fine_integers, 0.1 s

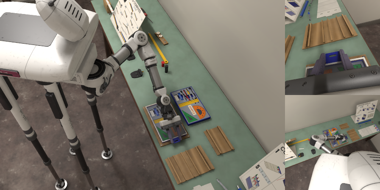R 675 -50 812, 44 -69 -57, -84 -54 0, 40. Base. Camera 668 -857 2186, -13 61 -78, 98 20 -1
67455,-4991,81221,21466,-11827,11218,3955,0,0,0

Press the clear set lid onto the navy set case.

67455,-4992,80922,21476,-11827,11203,2966,0,1,0
